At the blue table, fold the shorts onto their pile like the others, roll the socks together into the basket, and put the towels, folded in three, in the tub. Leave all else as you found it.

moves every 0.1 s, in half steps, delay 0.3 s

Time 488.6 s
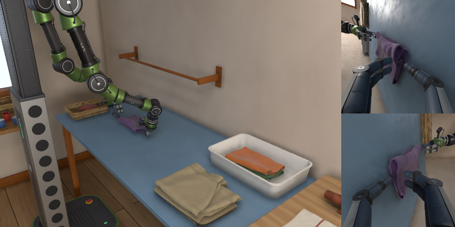C522 R453689667456553573480415550024t500479646i512520647m488520647e406598608 L407689728556553436459584534024t500521645i512480646m488480646e334598704

R497478493492518503500t500483500i500517500m500516500 L492478499501482508500t500517500i500483500m500483500
R493464491485528504500t500481500i500519500m500519500 L488464496500472514500t500518500i500481500m500481500
R493456491481536505500 L487458494499464518500t500513500
R491456491479540505500 L489456494499460522500i500493500
R491464493479542507500 L491464493499458522500
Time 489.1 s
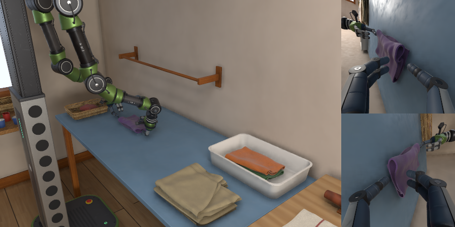C522 R453686666462556574486418555050t500466646i512532647m488532647e401599606 L406686728559556441452582530051t500535646i512467646m488467647e331599700

R491476495481542507500 L493476493501458522500
R490486499481544507500 L495488491501458522500
R488494500479544507500 L499492490501458522500
R488496502479542507500 L500496488499456522500
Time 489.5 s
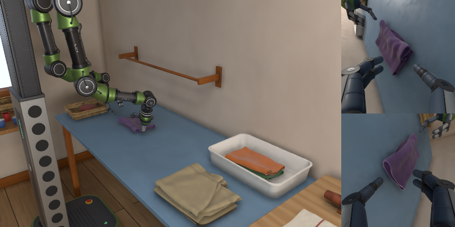C522 R452680665478564573503425566063t500459646i512539647m488540647e391600602 L405680727563564456436575517064t500541646i512460646m488460647e324600692

R485498506479542507500 L503498482499456522500
R483498508479542507500 L505498480499456522500
R480500513479544507500 L509498477501458522500
R480500515479542507500 L510500475499458522500
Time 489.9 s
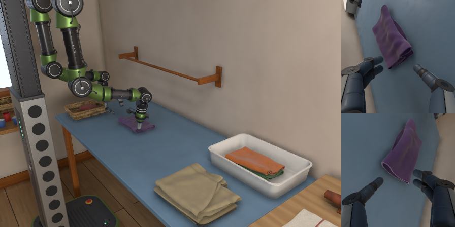C522 R450679665494573568524435572063t500459646i512539647m488540647e386600600 L405679726563573473424565498064t500541646i512460646m488460647e320600688

R477502519479542507500 L512502471499458522500
R477500521479542507500 L515502468499458522500
R474502525479544507500 L519502466501458522500
R474502527479542507500 L521502465501458522500
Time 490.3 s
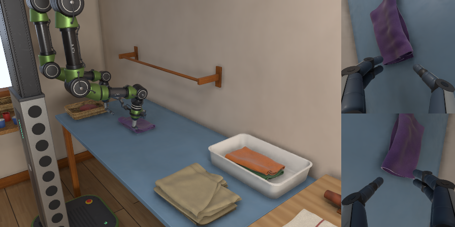C522 R447679668507581558545446571063t500459646i512539647m488540647e385600599 L407680722558581489419554478064t500541646i512460646m488460647e319600688

R472504526481540505500 L521504465499460520500
R474504527483536506500 L521504467499464518500
R478504523487530504500 L518504472500470516500
R485506518489522506500 L513506478498478514500
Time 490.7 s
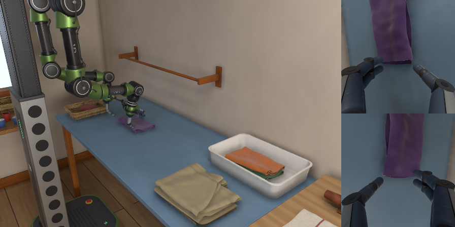C522 R443680672517588544564456563063t500459646i512539647m488540647e386600600 L410680717547588503421544458064t500541646i512460646m488460647e322600689

R493520509484512514500 L510520487491488519500
R499536506479506521500 L503536494484494526500
R502548502476502527500 L502548500482498530500
R504552503478502527500 L502552502482500530500
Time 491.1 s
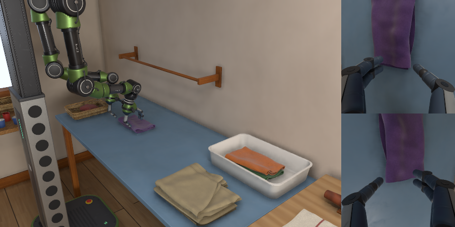C522 R440682675519592533575464556063t500459646i512539647m488540647e389600603 L413682713538592508424536445064t500541646i512460646m488460647e327600691

R502552500485500520500 L500552502487500520500
R500548498 L498548500
R498534498t500504500i500497500m500497500 L496532497t500495500i500504500m500504500
R498516500500500498500t500503500 L498514500t500497500i500503500m500503500
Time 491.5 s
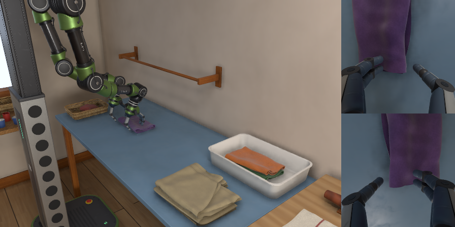C522 R441691675505598521580483558063t500459646i512539647m488540647e400598615 L413691713522598498420517442064t500541646i512460646m488460647e341597697

R502508502503500496500t500506500i500495500m500495500 L502510500503500496500t500494500i500504500m500505500
R505508505t500514498i500489499m500488499 L505510505t500486498i500511499m500512499
R507508505505500497500t500523495i500482497m500481497 L507510505505500495500t500477495i500518497m500519497
R509506507505500495500t500527493i500480496m500479496 L509508507t500473493i500520496m500521496
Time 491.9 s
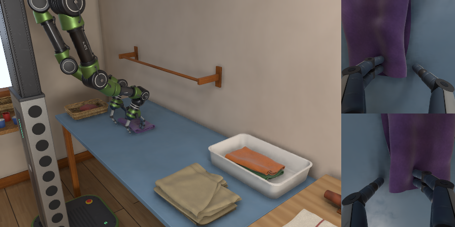C522 R441694675504598520580485558060t500461645i512537647m488539647e402597618 L413694713520598497420515442060t500539645i512462647m488461646e345596698

R506504503503500494500t500518495i500484496m500483496 L503506505503500496500t500482496i500516497m500518497
R500502500503500494500t500507499i500491499m500490499 L500502500503500496500t500494500i500508499m500511499
R498500498t500497503i500499501m500498501 L496502499503500496500t500504503i500502501m500504501
R498500498503500496500t500490505i500505503m500504503 L496502499503500496500t500505503i500500501
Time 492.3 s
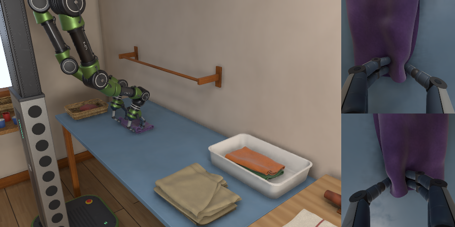C522 R443695677506597522579482558016t500486639i512519644m488521643e402597618 L415695714523597499421518442019t500515640i512480644m488477644e345597698

R502502500503500496500t500486505i500509503m500507503 L498504500503500496500t500506502i500499501m500501501
R504502503505500495500t500490504i500506503m500505503 L502504502503500496500t500505502i500498501m500500501
R505502505505500495500t500495502i500505502 L504504503503500494500t500506503i500496502m500499502
R504504503505500495500t500499502i500500501m500500502 L503504505505500495500t500502502i500499501m500501501
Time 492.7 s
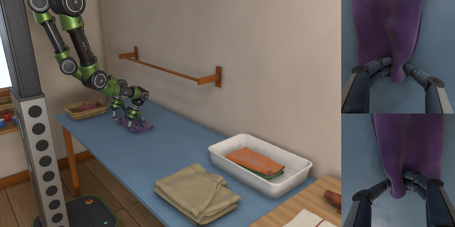C522 R443695677509597523579479558023t500480644i512520645m488521645e401597617 L415695714525597501421521442023t500519643i512480645m488478645e344597698

R505506505505500493500t500504499i500495498m500496499 L503506505505500493500t500497500i500502500m500502500
R505506505505500493500t500512497i500489497m500490497 L505506505505500493500t500488497i500510498m500508498
R507506505505500491500t500521492i500483494m500483494 L505508505505500491500t500480492i500517494m500515495
R504504503505500491500t500523490i500481493m500481493 L505504505507500491500t500477489i500520492m500519493
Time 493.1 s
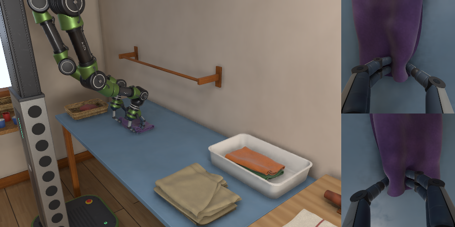C522 R443694677511596525578476557028t500477645i512523647m488523647e400598616 L415695715528596503422525443026t500521644i512479646m488479646e342597697

R502502500507500491500t500519491i500483494m500482494 L502502502507500491500t500480490i500518493m500517494
R500500500507500491500t500513495i500487496m500486496 L500502502507500491500t500483492i500516494m500515495
R500500500507500493500t500510496i500490497m500489497 L500502500505500493500t500485494i500515495m500514496
Rt500508498i500491498m500492498 Lt500487495i500514495m500513496
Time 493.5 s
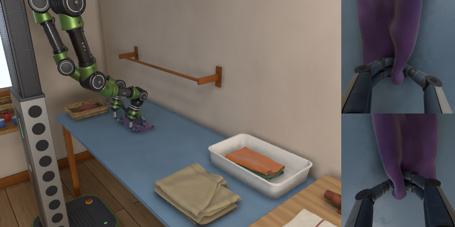C522 R445695678516594528577470556005t500490641i512512644m488513644e399598614 L417695716533594506423530444009t500511641i512485644m488485644e340598696

Rt500506498i500493498m500494498 L500502502m500512496
Rt500507498i500492498m500492498 Lt500484493i500516494m500515494
Rt500516492i500485494m500485494 Lt500481491i500519493m500517493
Rt500520490i500482492m500482493 Li500519492m500518492
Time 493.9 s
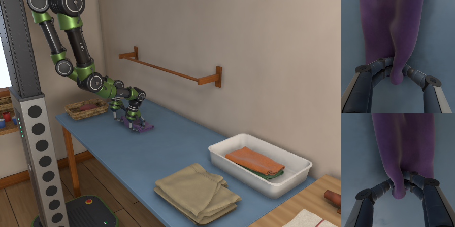C522 R445695678519593531576466555006t500489642i512512645m488513645e397599613 L417695716536593509424534444009t500511641i512485645m488485645e338598695

R498500498t500521489i500482491m500482492 L498500500t500481490m500518493
R498500498m500482492 Li500519492
Ri500481491 L498500500
R500498498
Rm500482492 L496500499m500518492
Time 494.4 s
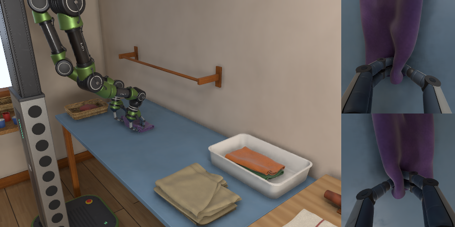C522 R445695678519593531576466555004t500491642i512511645m488512645e397599612 L417695716536593509424534444008t500510641i512486645m488485645e338598695

R498498498
hold
L498500500
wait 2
R500490500501500496500 L498490502503500496500
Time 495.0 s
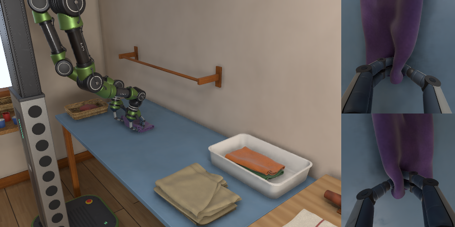C522 R445695678519593531576466555004t500491642i512511645m488512644e397599612 L417695716536593508424534444008t500510641i512486645m488485645e338598695

R500478500503500492500 L500478502505500495500
R502464500508500489500 L502464502508500489500
R504454501510500485500t500515493i500485494m500486495 L506454503510500485500i500519492
R508448501512500484500t500510496i500490496m500491497 L508448503512500484500t500484492i500517493m500516493
R512448502513500482500t500506498i500493498m500494498 L512448504515500482500t500489496i500513495m500512496
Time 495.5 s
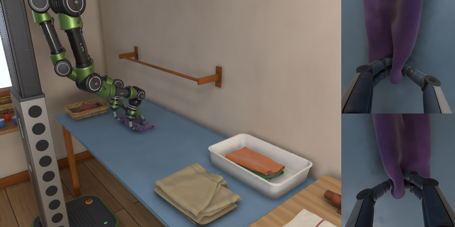C522 R445692679522592533575462555004t500491642i512511645m488512645e395599610 L418692716538592510425537445007t500510641i512486645m488485645e335599694

R514452500512500484500t500508497i500491497m500492497 L516452502513500482500
R516458500512500484500t500507498i500492497m500493497 L516458500512500484500t500494499i500509497m500508497
R516466500510500487500 L514466500510500487500t500495499i500508497m500508497
R512474498508500489500 L510474499507500491500i500509497
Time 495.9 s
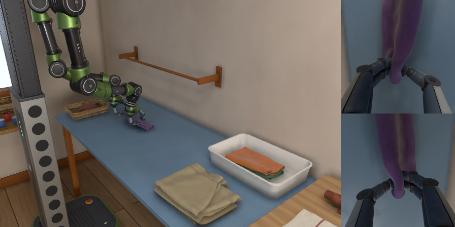C522 R447683679531587539571451552005t500490642i512512646m488512645e389600604 L420683717547586517430549448008t500510641i512486646m488484646e328600691

R508484499m500492497 L506484499t500493498m500509497
Ri500491497 L502492498503500496500
hold
Li500510497
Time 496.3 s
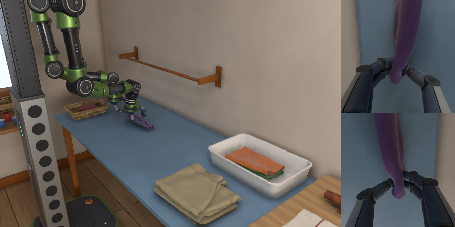C522 R450678679536582543567444549005t500490643i512512646m488513646e387600601 L422678717552583521433555451009t500511643i512486646m488484646e325600690

Rt500508497
Rm500491497
Lt500492497i500510496m500509497
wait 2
R505482497503500496500 L502482498503500496500
R511462494505500493500 L511462494505500493500
R522438487508500489500 L520440487508500489500
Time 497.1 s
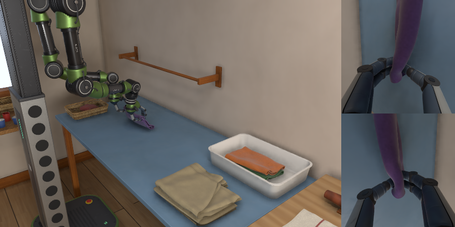C522 R450678679537582544567444549005t500490643i512512646m488512646e387600600 L423678717553582521433556451009t500511643i512486646m488485646e325600690

R529424480510500485500 L527426482510500485500
R534418475512500484500 L534418477512500484500
R535420471512500484500i500490496 L536418473512500484500m500510496
R537424465510500485500 L537422465510500487500t500489495i500512495m500512495
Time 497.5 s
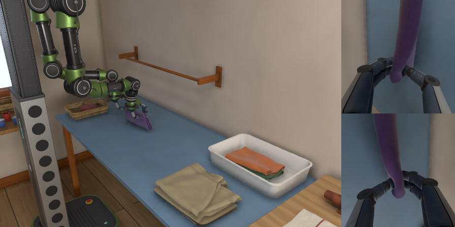C522 R454669678541578547564439547005t500490643i512512646m488513646e384600598 L426670716557578524436561453009t500511643i512486646m488485646e322600690

R542426462508500489500 L540426461508500489500t500486494i500515494m500514494
R545430456505500491500t500508497 L543430456505500491500t500488495i500514495m500513495
R545432452505500493500 L545434452505500493500t500491497i500511496m500510496
R544440450505500493500 L544440450505502493500t500489495i500513494m500513495
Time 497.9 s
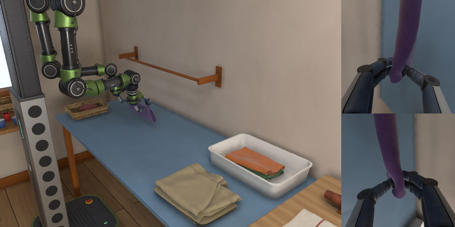C522 R460656672547572552558431543005t500490643i512512646m488513646e380600594 L433656710563572529442569457008t500510642i512486646m488485646e322600689

R541448451505500493500 L541446451505502493500t500486494i500516493m500515494
R534460459 L532460458t500483492i500518492m500517493
R525470467503502494500 L525470467503500496500t500484493
R515482480 L513484480t500490496i500513495m500512495
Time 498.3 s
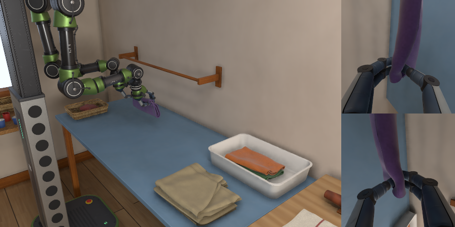C522 R468645664549568554556427541005t500490643i512512646m488513646e378599595 L441645702567568531444573460007t500510642i512486647m488485646e327600689

L505492491t500493498i500510496m500510496
hold
hold
Li500511496
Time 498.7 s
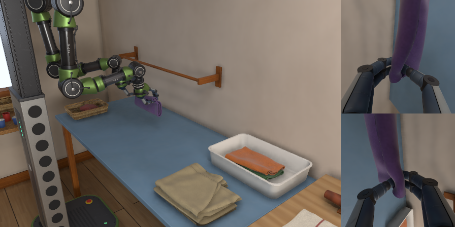C522 R472641660551566555554426539005t500490643i512512646m488513646e378599595 L444642698567567532446574461007t500510643i512486647m488485647e330600689

hold
L496498501
hold
hold
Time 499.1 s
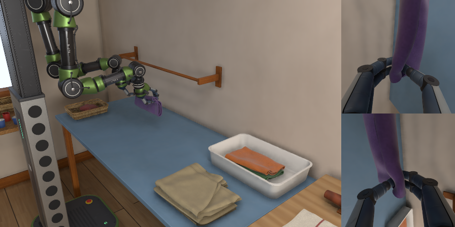C522 R472641660551566555554426539005t500490643i512512646m488513646e378599595 L444642698567567532446574460008t500510643i512486647m488485647e330600689

hold
R496498499
hold
B500497500
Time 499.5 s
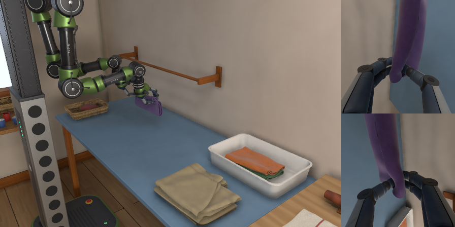C522 R472641660551566555554426539005t500490643i512512646m488513646e378599595 L444641698567567532446574460008t500510643i512486647m488485647e330600689

R498498500 B501491500
B501485500
B501479500
B501473500
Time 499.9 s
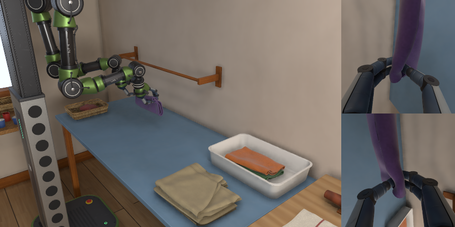C522 R472641659551566554554426539005t500490643i512512646m488513646e378599594 L445641697568567532446574460008t500510643i512486647m488485647e331600688

B502467500
B503462500
B503458500
B503453500
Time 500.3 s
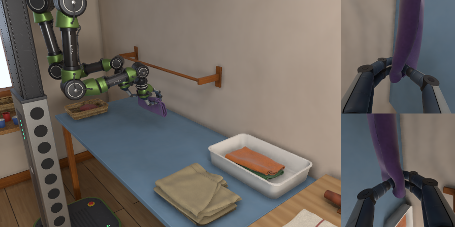C522 R479641651551566554554426539005t500490643i512512646m488513646e385599586 L451641689568567532446574460008t500510643i512486647m488485647e338600680

B503449500
B504444500
B504441500
B504437500
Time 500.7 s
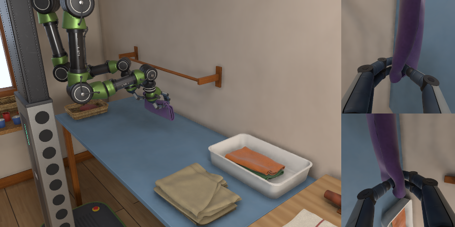C522 R492641637551566554554426539005t500490643i512512646m488513646e397599571 L464641674568567532446574460008t500510643i512486647m488485647e350600665

B504435500
B504433500
B505431500
B505430500
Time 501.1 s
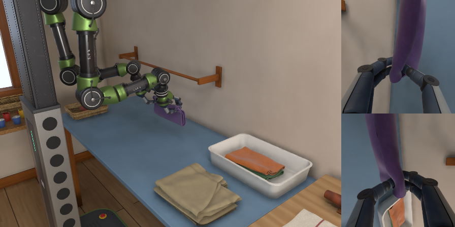C522 R508641617551566554554426539005t500490643i512512646m488513646e414599552 L480641655567567532446574460008t500510643i512486647m488485647e367600646

B505429500
B504429500
B504429500
B504431500
